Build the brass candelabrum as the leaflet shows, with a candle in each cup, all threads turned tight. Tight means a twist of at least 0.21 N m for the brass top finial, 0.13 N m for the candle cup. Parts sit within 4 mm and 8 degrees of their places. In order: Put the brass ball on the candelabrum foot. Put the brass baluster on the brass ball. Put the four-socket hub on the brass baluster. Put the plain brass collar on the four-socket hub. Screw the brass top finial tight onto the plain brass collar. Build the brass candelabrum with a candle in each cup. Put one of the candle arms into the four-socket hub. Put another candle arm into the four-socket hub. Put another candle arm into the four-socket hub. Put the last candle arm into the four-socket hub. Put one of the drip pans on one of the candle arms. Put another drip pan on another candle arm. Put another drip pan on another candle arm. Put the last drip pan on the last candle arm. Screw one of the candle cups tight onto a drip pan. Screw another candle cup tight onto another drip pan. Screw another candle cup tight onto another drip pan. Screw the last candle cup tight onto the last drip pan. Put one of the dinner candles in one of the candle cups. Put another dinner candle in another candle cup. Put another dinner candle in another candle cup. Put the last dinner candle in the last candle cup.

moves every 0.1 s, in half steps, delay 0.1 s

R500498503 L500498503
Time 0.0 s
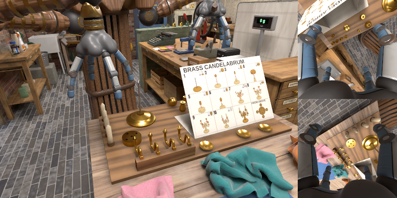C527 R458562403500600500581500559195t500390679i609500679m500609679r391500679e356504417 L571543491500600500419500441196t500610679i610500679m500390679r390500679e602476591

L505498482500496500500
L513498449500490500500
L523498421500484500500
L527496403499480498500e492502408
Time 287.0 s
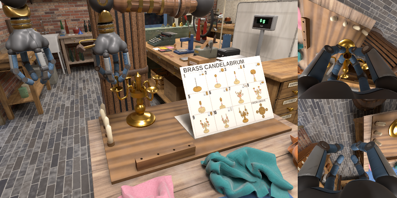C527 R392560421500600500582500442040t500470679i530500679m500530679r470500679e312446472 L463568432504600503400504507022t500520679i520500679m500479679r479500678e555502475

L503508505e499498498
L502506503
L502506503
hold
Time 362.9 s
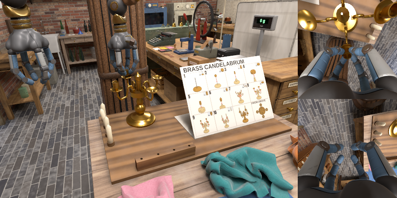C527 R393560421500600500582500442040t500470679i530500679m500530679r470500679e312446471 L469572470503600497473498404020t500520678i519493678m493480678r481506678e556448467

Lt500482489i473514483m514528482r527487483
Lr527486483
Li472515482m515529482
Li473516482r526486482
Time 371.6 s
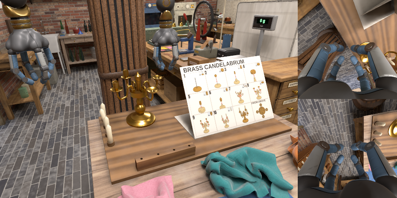C527 R392560421500600500582500442040t500470679i530500679m500530679r470500679e312446472 L522572483502600498563497422037t500528679i528500679m500472679r472500679e604445501

L602528524498428501500e568524604
L600530525501428502500
L599532526501428502500
L598534524500428500500
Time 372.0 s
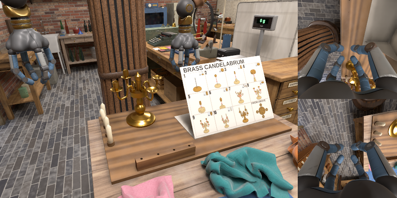C527 R393560421500600500582500442040t500470679i530500679m500530679r470500679e312446472 L544578487501600499594499467037t500528679i528500679m500472679r472500679e620450524

L596536526500428500500
L596538526498428501500
L595540524497428500500e522532594
L595542524499428498500e514532586
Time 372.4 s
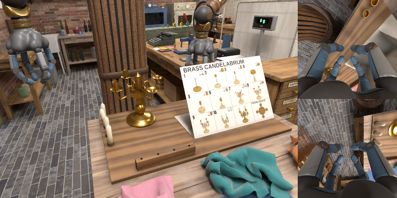C527 R393560421500600500582500442040t500470679i530500679m500530679r470500679e312446472 L566587492500600499597500523037t500528679i528500679m500472679r472500679e629458549

L592544523502430499500
L592544523500430500500
L589544523500430500500
L584540522500434500500
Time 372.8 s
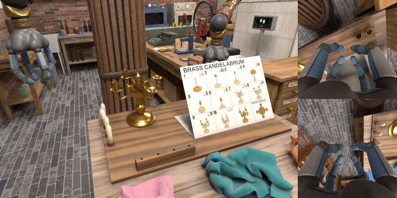C527 R393560421500600500582500442040t500470679i530500679m500530679r470500679e312446472 L586597497500600500571500570037t500528679i528500679m500472679r472500679e631466569

L565530516500450500500
L540520511499470498500
L516508506499486498500
hold
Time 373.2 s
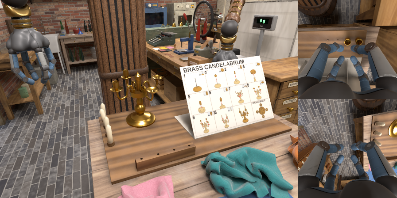C527 R393560421500600500582500442040t500470679i530500679m500530679r470500679e312446472 L599603500500600500545500589037t500528679i528500679m500472679r472500679e630473580

L498498501
hold
hold
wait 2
L498498501
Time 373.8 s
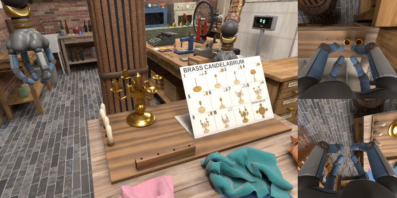C527 R393560421500600500582500442040t500470679i530500679m500530679r470500679e312446471 L599603500500600500544500590037t500528679i528500679m500472679r472500679e630473581

L497498500
hold
hold
hold
L493524515e499512498
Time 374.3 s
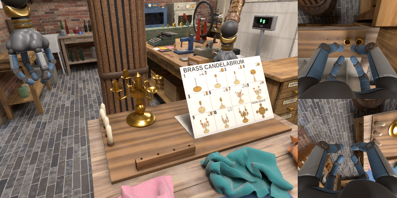C527 R393560421500600500582500442040t500470679i530500679m500530679r470500679e312446471 L598603500500600500544500590037t500528679i528500679m500472679r472500679e630473580

L490548527
L491554526
L494550519
L497542510
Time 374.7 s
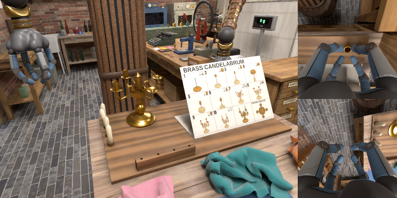C527 R393560421500600500582500442040t500470679i530500679m500530679r470500679e312446471 L597612504500600500544500590037t500528679i528500679m500472679r472500679e629479581

L497532502
L500516500
hold
hold
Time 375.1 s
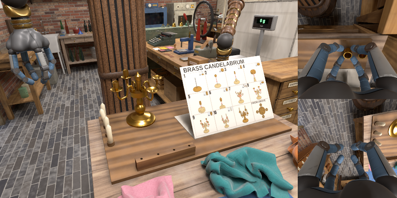C527 R393560421500600500582500442040t500470679i530500679m500530679r470500679e312446471 L597618504500600500544500590037t500528679i528500679m500472679r472500679e628484581

hold
Lt500495500i495500500m500505500r505500500
hold
Lt500495500m500505500r505500500
Lt500495500i495500500m500506500r505500500
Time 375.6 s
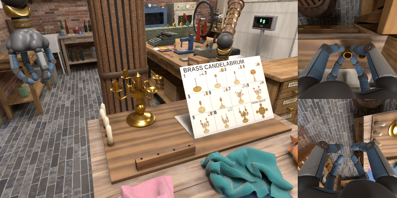C527 R393560421500600500582500442040t500470679i530500679m500530679r470500679e312446471 L597618504500600500544500590030t500524679i525500679m500475679r475500679e628484581

Lt500495500i495500500m500506500r505500500
Lt500497500i495500500m500506500r505500500
Li498500499m500503499r502500499
Lt500495497i493500496m500508495r507500496
Lt500491495i488500493m500513492r513500493
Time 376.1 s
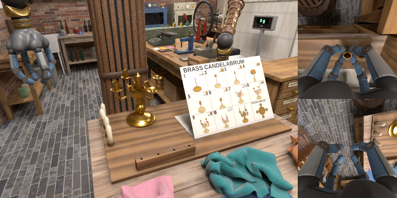C527 R393560421500600500582500442040t500470679i530500679m500530679r470500679e312446471 L597618504500600500544500590024t500522680i522500680m500479680r478500680e628484581

Lt500488493i485500491m500516490r516500491
Lt500489494i486500492m500515491
Lm500515492
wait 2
L497468502
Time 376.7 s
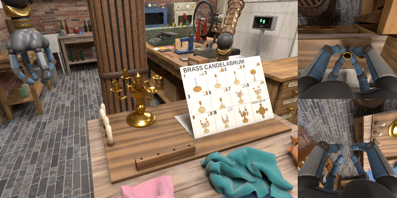C527 R393560421500600500582500442040t500470679i530500679m500530679r470500679e312446471 L597618504500600500544500590021t500520679i520499678m500480679r479500679e628484581

L491438501500498500500
L471424501500486500500e507460503
L451424503503470500500
L435426501503462500500
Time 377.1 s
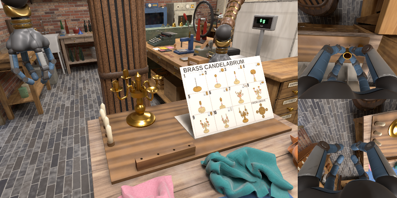C527 R393560421500600500582500442040t500470679i530500679m500530679r470500679e312446471 L592606504500600500537500593021t500520679i520499678m500480679r479500679e629478583

L424430500500458500500
L418436491500454500500
L416442481501452502500
L415450466501452502500e495542445
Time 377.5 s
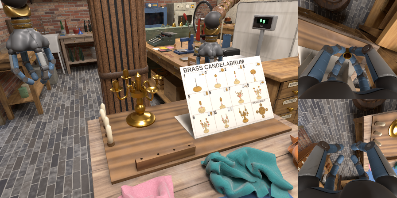C527 R393560421500600500582500442040t500470679i530500679m500530679r470500679e312446471 L576590503500600500505500600021t500520679i520499678m500480679r479500679e629479584

L415458455503452500500e493550424
L418464445503454500500e487556412
L419468440501456502500e482554408
L420470439500456500500
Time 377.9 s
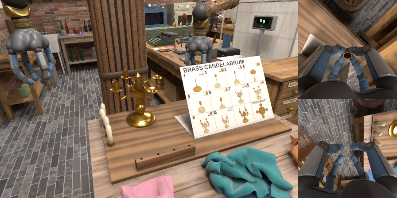C527 R393560421500600500582500442040t500470679i530500679m500530679r470500679e312446471 L558581492499600502470498595021t500520679i520499678m500480679r479500679e627489570

L420470439500456500500
L421470440500454500500
L421472440500454500500e459542399
L421472440500456500500e453534398
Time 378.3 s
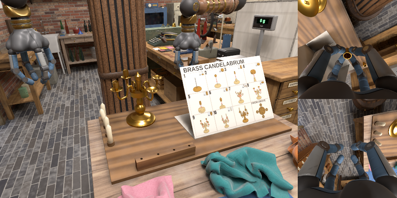C527 R393560421500600500582500442040t500470679i530500679m500530679r470500679e312446471 L541575478499600503439497579021t500520679i520499678m500480679r479500679e621501548

L423470439500456500500i487501493r515501492e447530400
L423470439500456500500e444526403
L425470438500456500500e442516404
L429472433500454500500e450480398
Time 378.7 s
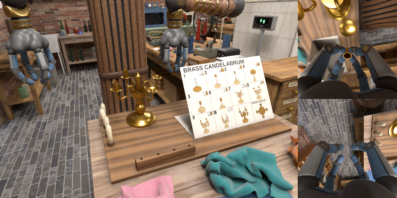C527 R393560421500600500582500442040t500470679i530500679m500530679r470500679e312446471 L523569464498600504416497554021t500520679i520500678m500480679r479500679e609508526

L434476427500452500500e450472404
L443480418499452498500e441488416
L452484414499454498500e438500429
L462488412500456500500e442500438
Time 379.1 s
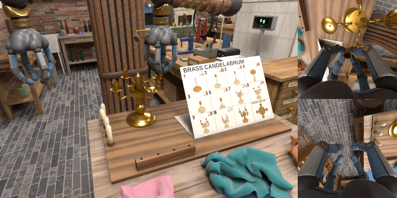C527 R392560421500600500582500442040t500470679i530500679m500530679r470500679e312446471 L509564447498600504402498521021t500520679i520500678m500480679r479500679e597505505

L472492415498458501500e448496446
L484496435497468500500
L494498460497480500500
L502498482
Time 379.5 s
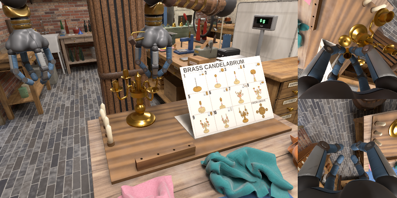C527 R392560421500600500582500442040t500470679i530500679m500530679r470500679e312446472 L503563430498600505400498493021t500520679i520500678m500480679r479500679e585504494

hold
hold
hold
hold
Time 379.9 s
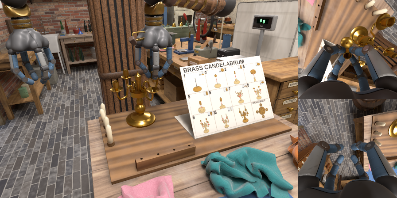C527 R393560421500600500582500442040t500470679i530500679m500530679r470500679e312446472 L503563429497600504400498491021t500520679i520500678m500480679r479500679e584504493

hold
hold
L501498502500498500500
hold
L501498504
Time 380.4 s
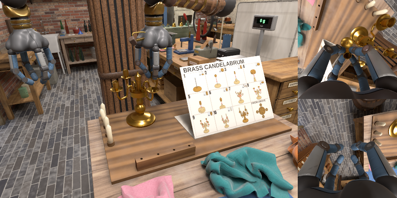C527 R392560421500600500582500442040t500470679i530500679m500530679r470500679e312446472 L503563429497600504400498490021t500520679i520500678m500480679r479500679e584504493

L500500503
L498506497500494500500
L493514490500486500500
L490518490500486500500
L493518493500488500500
